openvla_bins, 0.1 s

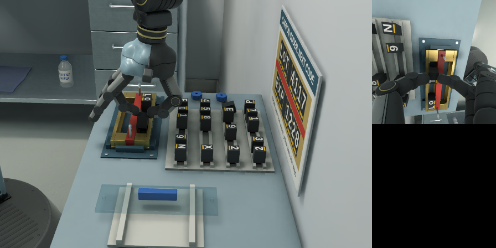R -96 -22 1018, -15 85 51, -99 -14 -6, 16, tips 0 -22 158, 30 101 174, 0 18 160, -30 97 176. Base. Camera 572, 2 -85 -52

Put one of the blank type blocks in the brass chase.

129 129 128 128 128 128 3 128 128 128 128 128 128 128 128 128 128 128 128 128 128 128
